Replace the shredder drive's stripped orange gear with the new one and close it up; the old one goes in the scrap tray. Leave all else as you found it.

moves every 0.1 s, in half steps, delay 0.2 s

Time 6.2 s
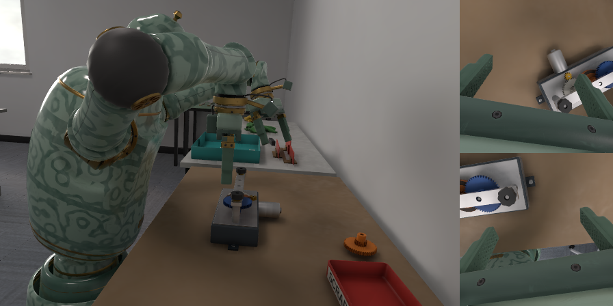C514 R503553417501600500501500400111e472503351 L541548483536585462430499429110e500510573

L535448456500558427500e502522510
L527440457503558420500e500518510
L517436459506556416500e501520508
L507430458509554409500e502522510
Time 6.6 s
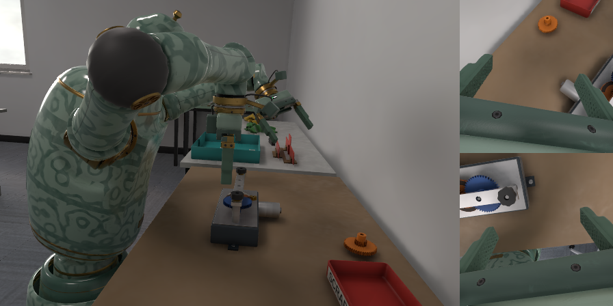C514 R503553417500600500501500400111e472502351 L549540475550567445414529458110e500514574

L496430462510550405500e501522508
L484428466511548399500e499518508
L471428470514546392500e499518508
L459436472514542390500
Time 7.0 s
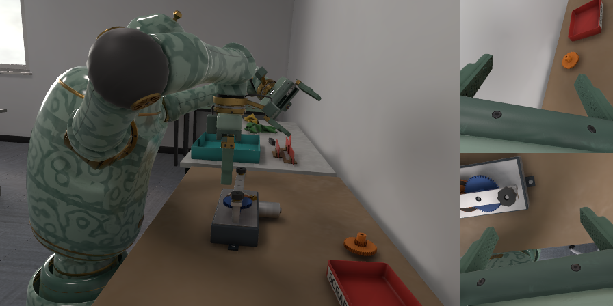C514 R503553417500600500501500400111e472502351 L552524465555532423448585498110e500518576

L445440473513540384500
L427446474512538380500
L409456475511538374500
L394470473510540368500
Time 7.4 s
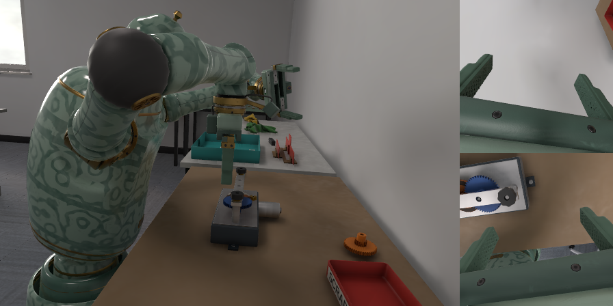C514 R503553417500600500501500400111e472502351 L546512459543504410519597513110e500521577

L384492473511544370500e506494489
L378516476512548378500
L381536481514550388500
L394558487519552397500
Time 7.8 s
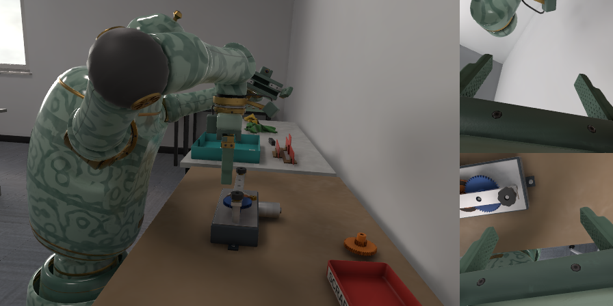C514 R503553417500600500501500400111e472502351 L522504452503487401596527499110e501522576

L410576497525552407500
L428588508528552414500
L451594520532550422500
L473594531534546427500
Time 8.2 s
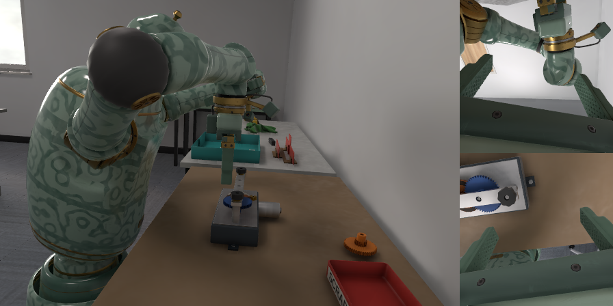C514 R503553417500600500501500400111e472502351 L502514450468510406586461467110e502515571

L490588540537544433500
L508578547538540439500e495460468
L520568549539536445500e495466470
L529558552538532451500e493466471
